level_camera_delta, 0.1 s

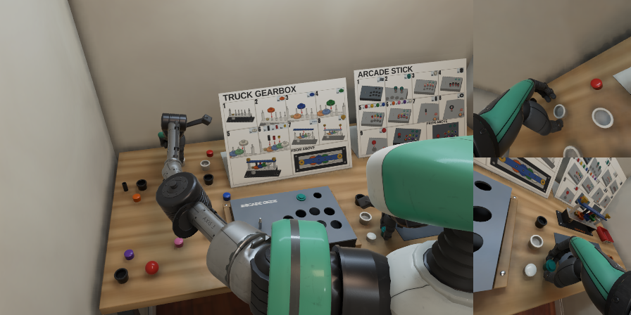R 392 769 618, 0 100 0, 33 0 94, 19, tips 15 29 125, 24 63 126, 6 63 126, -10 40 67, -22 39 60. L -214 742 940, -1 100 -1, 34 -1 -94, 47, tips 15 -16 125, 24 -77 125, 6 -78 125, -10 -40 66, -21 -39 59. Base. Camera 789, -1 63 78, 100 2 0

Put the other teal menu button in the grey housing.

R500500500500500500484t501508497i499495498m500495498r500500497l501500497 L500500500500500500501t501500499r500500500l500500499 B500500500
